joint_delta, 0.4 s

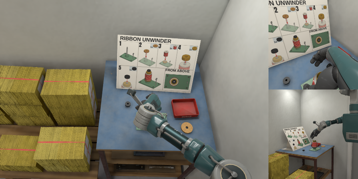R joints 102 68 -112 118 42 -63 124, 581 -259 980, 39 33 -86, 66 -75 1, 54, tips 15 12 124, 23 81 125, 6 81 125, -10 40 66, -21 39 60. Torso joints 680. Base. Camera 87 -192 1821, 56 -2 -83, 1 -100 4

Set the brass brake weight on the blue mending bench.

R463553492613364324805501t500500500r500500500l500500500 T501 B500500500
